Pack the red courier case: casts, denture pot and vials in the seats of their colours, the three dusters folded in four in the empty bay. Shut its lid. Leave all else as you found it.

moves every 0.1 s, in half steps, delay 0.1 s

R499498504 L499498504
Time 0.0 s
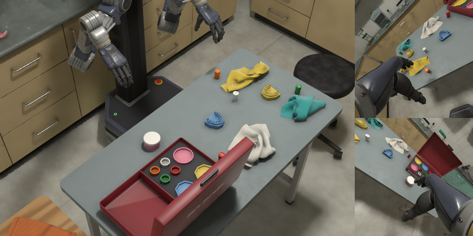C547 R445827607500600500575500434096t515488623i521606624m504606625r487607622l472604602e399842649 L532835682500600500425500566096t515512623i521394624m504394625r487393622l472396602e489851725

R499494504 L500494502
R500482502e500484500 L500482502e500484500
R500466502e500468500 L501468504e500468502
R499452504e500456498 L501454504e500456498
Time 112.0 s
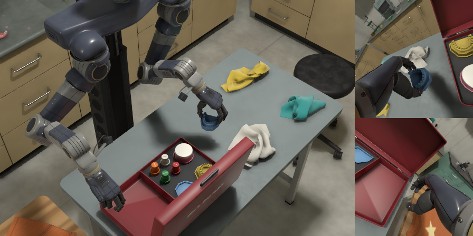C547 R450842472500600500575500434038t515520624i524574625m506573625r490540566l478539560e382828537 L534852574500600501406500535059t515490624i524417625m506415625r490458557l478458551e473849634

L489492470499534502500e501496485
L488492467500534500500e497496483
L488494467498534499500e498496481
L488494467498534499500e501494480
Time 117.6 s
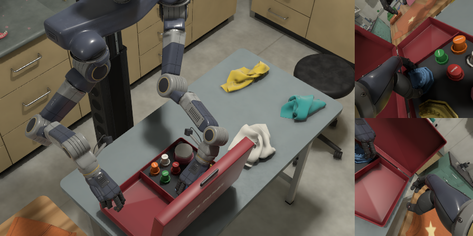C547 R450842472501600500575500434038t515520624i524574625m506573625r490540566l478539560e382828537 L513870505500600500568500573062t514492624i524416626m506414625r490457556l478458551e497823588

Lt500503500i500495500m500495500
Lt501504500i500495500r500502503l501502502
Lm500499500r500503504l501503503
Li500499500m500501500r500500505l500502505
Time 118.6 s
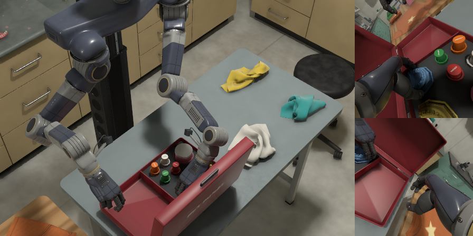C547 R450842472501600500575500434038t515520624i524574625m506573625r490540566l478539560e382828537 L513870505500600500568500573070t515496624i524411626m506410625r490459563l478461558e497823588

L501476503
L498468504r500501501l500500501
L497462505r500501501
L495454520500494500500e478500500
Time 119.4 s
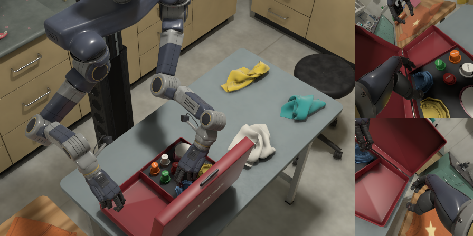C547 R450842472501600500575500434038t515520624i524574625m506573625r490540566l478539560e382828537 L512855510500600499562500578070t515496624i524411626m506410625r490460566l478461560e490825590

hold
hold
hold
L501496503
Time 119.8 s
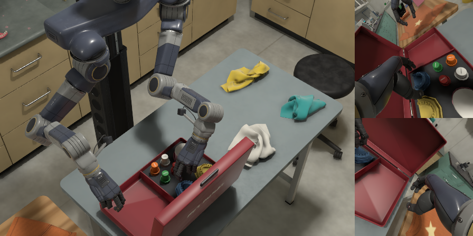C547 R450842472500600500575500434038t515520624i524574625m506573625r490540566l478539560e382828537 L511852513500600500559500581070t515496624i524411626m506410625r490460566l478461560e488826591

R500488504e501490498 L500488504e499486497
R500470504e501472498 L498472504e499470497
R499456502e501460498 L499458502e501458498
R499452502e499456497 L499452502e501454498
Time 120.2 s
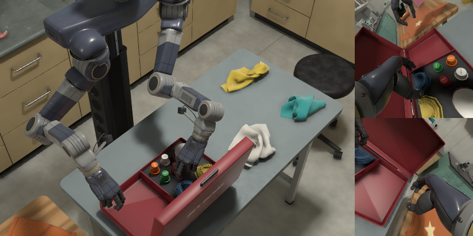C547 R450839472501600500575500434038t515520624i524574625m506573625r490540566l478539560e382826536 L511849513500600500559500581070t515496624i524411626m506410625r490460566l478461560e487823591

R501456503e501458498 L500456504e501456498
R501466503e502464501 L500466504e502462501
R498482504 L499482502
hold
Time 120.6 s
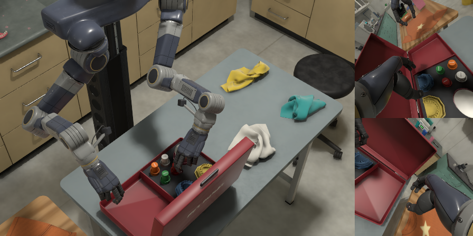C547 R450830472500600500575500434038t515520624i524574625m506573625r490540566l478539560e382816536 L511840514500600500559500581070t515496624i524411626m506410625r490460566l478461560e487814591

hold
hold
R501498503 L500498504
hold
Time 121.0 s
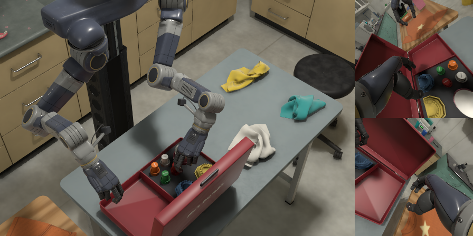C547 R450830472501600500575500434038t515520624i524574625m506573625r490540566l478539560e382816537 L511840513500600500559500581070t515496624i524411626m506410625r490460566l478461560e487813591

B497504500
B490512500
B481522500
B473531500
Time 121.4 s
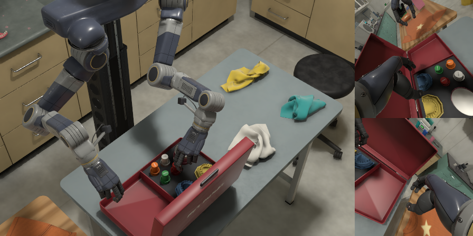C547 R450831475500600501575500434038t515520624i524574625m506573625r490540566l478539560e382816539 L511840517500600501559499581070t515496624i524411626m506410625r490460566l478461560e487813594

B467538500
R500494509 B463544500
B460547500
B460547499
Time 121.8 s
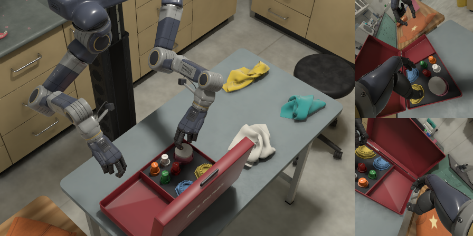C547 R450830500501600500575500434038t515520624i524574625m506573625r490540566l478539560e382816561 L511840541500600500559500581070t515496624i524411626m506410625r490460566l478461560e487814615

B461545499
B465541500
B469536500
B476528500
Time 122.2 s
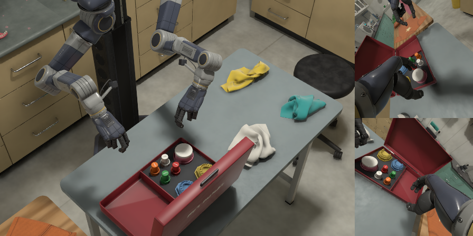C547 R450830525501600500575499434038t515520624i524574625m506573625r490540566l478539560e382816587 L511840567500600500559500581070t515496624i524411626m506410625r490460566l478461560e488813641

B484519500
B492509500
hold
hold
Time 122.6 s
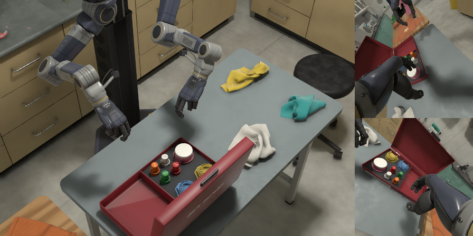C547 R450829535500600500575499434038t515520624i524574625m506573625r490540566l478539560e383816599 L511840576500600500559500581070t515496624i524411626m506410625r490460566l478461560e488813653

hold
hold
hold
hold
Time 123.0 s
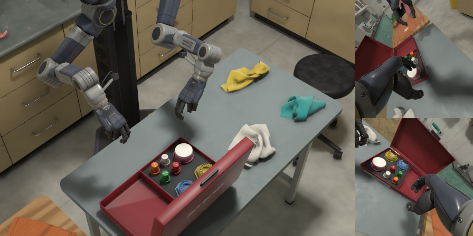C547 R450830534501600500575500434038t515520624i524574625m506573625r490540566l478539560e382816599 L511840575500600500559500581070t515496624i524411626m506410625r490460566l478461560e488813653

hold
hold
hold
hold
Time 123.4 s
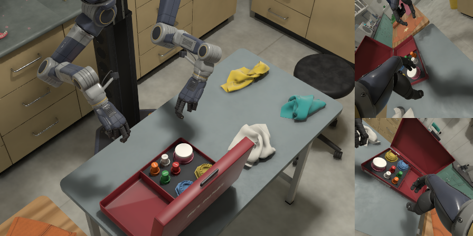C547 R450830534501600500575500434038t515520624i524574625m506573625r490540566l478539560e382816599 L511840575500600500559500581070t515496624i524411626m506410625r490460566l478461560e488813653

E512500
E536500
E564500
E579500
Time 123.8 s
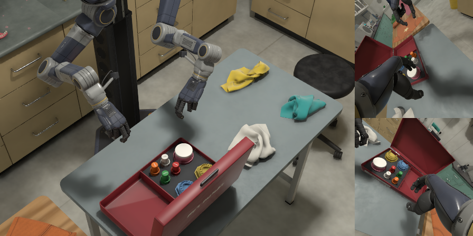C547 R450830534501600500575500434038t515520624i524574625m506573625r490540566l478539560e382816599 L511840575500600500559500581070t515496624i524411626m506410625r490460566l478461560e488813653

E572500
E547500
hold
hold
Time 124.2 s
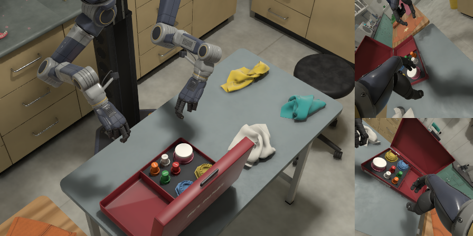C547 R450830534501600500575500434038t515520624i524574625m506573625r490540566l478539560e382816599 L511840575500600500559500581070t515496624i524411626m506410625r490460566l478461560e488813653

hold
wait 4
L503496503
L511492501499496498500
L521486497499490498500e514500498
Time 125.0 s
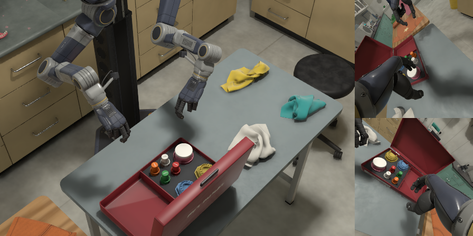C547 R450830534501600500575500434038t515520624i524574625m506573625r490540566l478539560e382816599 L511840575500600500559500581070t515496624i524411626m506410625r490460566l478461560e488813653

L531480496497486497500e526502499
L541476496496484495500e531502499
L551470495496480495500e537500497
L557464495496476495500e543500497
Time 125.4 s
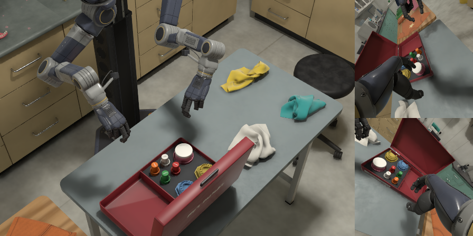C547 R450830534501600500575500434038t515520624i524574625m506573625r490540566l478539560e382816599 L518836574503600499551500586070t515496624i524411626m506410625r490460566l478461560e492814653

L563460496495472494500e548502500
L570458497495470494500e554502503
L572458500495468494500e559500507
L573458505493466495500e563500511
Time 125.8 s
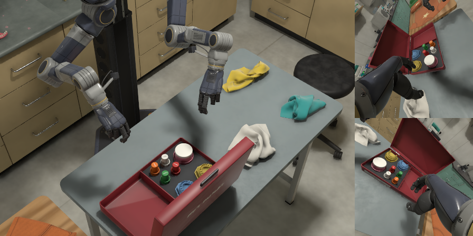C547 R450830534501600500575500434038t515520624i524574625m506573625r490540566l478539560e382816599 L532828572507600497532501595070t515496624i524411626m506410625r490460566l478461560e503814653

L573460508492464494500e567502516
L574464512492464494500e569502521
L571468515492466497500e572500527
L567476518493466498500e573498532
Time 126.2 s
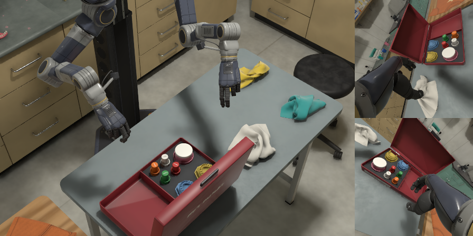C547 R450830534501600500575500434038t515520624i524574625m506573625r490540566l478539560e382816599 L549819573513599494506505600070t515496624i524411626m506410625r490460566l478461560e517814656

L564484524493466498500e570498537
L561492527493466498500e567498543
L555502529494468500500e565498547
L550514533495468504500e562496549
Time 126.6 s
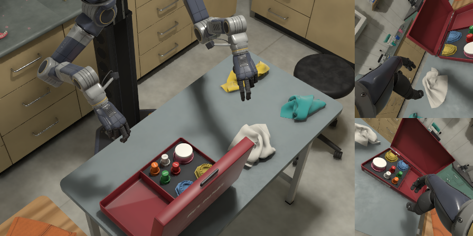C547 R450830534501600500575500434038t515520624i524574625m506573625r490540566l478539560e382816599 L563815577516598493480510597070t515496624i524411626m506410625r490460566l478461560e533814665

L547522536495470504500e558496553
L544532538498472504500e552494556
L540538542498472507500e545494557
L535544546499474508500e540494558
